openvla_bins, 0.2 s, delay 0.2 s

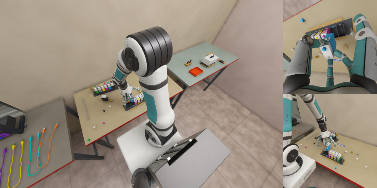R -102 16 832, 19 47 86, -74 -51 44, 40, tips 0 -30 146, 89 -29 145, 11 16 142, -19 30 147, -89 -29 145. Base. Camera 861, 0 -58 -82

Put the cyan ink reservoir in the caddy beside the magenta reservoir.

128 140 145 128 128 127 41 128 128 128 128 128 128 128 128 128 128 128 128 128 128 128 128 128 128
